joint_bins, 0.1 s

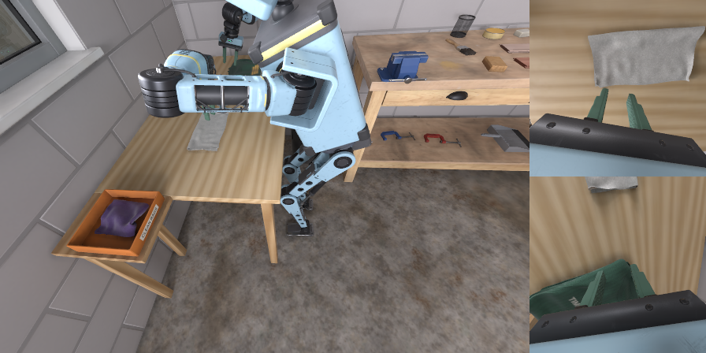R joints 141 76 -108 134 -94 82 -33, 408 -327 991, 25 1 -97, 97 1 25, 44. L joints 130 25 -105 119 -91 76 78, 417 64 944, 14 -1 -99, -26 -97 -3, 34. Torso joints 417. Base. Camera 49 820 1481, 14 -62 -77, -99 -12 -8

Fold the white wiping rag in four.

129 129 129 128 129 129 127 104 132 120 126 122 132 126 132 79 126 128 128 128
